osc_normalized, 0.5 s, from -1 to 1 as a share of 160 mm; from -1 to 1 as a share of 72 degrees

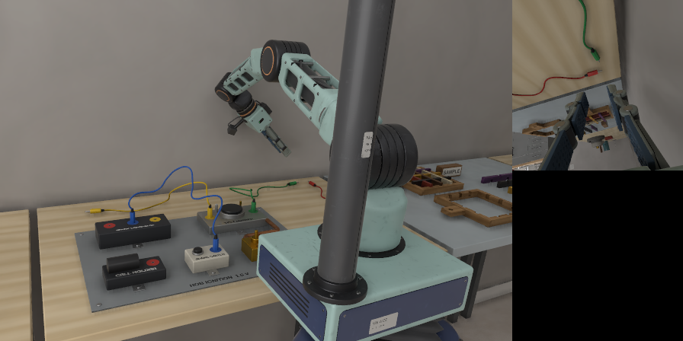R 708 -229 141, 0 -70 -72, 100 -3 3, 32. Base. Camera -506 491 524, 84 -44 -31, -44 -89 6

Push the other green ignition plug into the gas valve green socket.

[0.033, -0.144, -0.324, -0.066, 0.023, 0.026, 0.53, 0.000, 0.000, 0.000]
